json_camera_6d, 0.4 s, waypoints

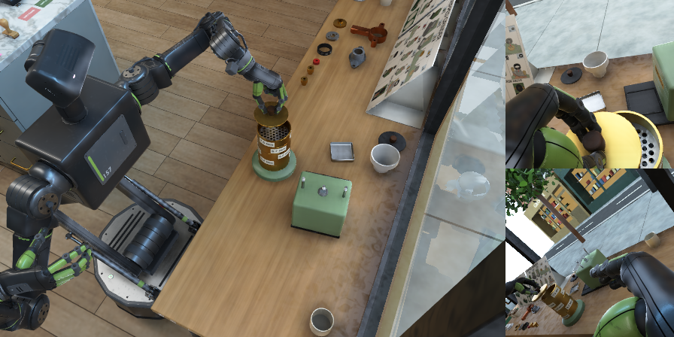R -412 157 883, 41 -68 61, 91 26 -32, 96, tips 15 -12 123, 21 106 124, 4 106 125, -13 107 122, -28 104 102. L 50 -171 1165, 10 79 60, -100 8 6, 15, tips 15 -33 124, 23 -64 125, 6 -62 124, -10 -43 56, -22 -42 51. Base. Camera 1085, -5 -57 -82
{"right": {"position": [-0.412, 0.157, 0.883], "rotation": [-0.053, -0.685, -0.726, 0.911, 0.264, -0.316], "gripper": 0.096, "thumb": [0.015, -0.012, 0.123], "index": [0.021, 0.106, 0.124], "middle": [0.004, 0.106, 0.125], "ring": [-0.013, 0.107, 0.122], "little": [-0.028, 0.104, 0.102]}, "left": {"position": [0.050, -0.171, 1.165], "rotation": [-0.005, 0.602, -0.798, -0.995, 0.076, 0.064], "gripper": 0.015, "thumb": [0.015, -0.033, 0.124], "index": [0.023, -0.064, 0.125], "middle": [0.006, -0.062, 0.124], "ring": [-0.010, -0.043, 0.056], "little": [-0.022, -0.042, 0.051]}, "base": [0.000, 0.000, 0.000]}

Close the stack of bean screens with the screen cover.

{"right": {"position": [-0.412, 0.157, 0.883], "rotation": [-0.053, -0.684, -0.727, 0.911, 0.265, -0.315], "gripper": 0.096, "thumb": [0.015, -0.012, 0.123], "index": [0.021, 0.106, 0.124], "middle": [0.004, 0.106, 0.125], "ring": [-0.013, 0.107, 0.122], "little": [-0.028, 0.104, 0.102]}, "left": {"position": [0.055, -0.157, 1.157], "rotation": [-0.008, 0.609, -0.793, -0.994, 0.080, 0.071], "gripper": 0.000, "thumb": [0.019, -0.060, 0.112], "index": [0.021, -0.046, 0.119], "middle": [0.006, -0.051, 0.119], "ring": [-0.010, -0.043, 0.056], "little": [-0.021, -0.041, 0.051]}, "base": [0.000, 0.000, 0.000]}
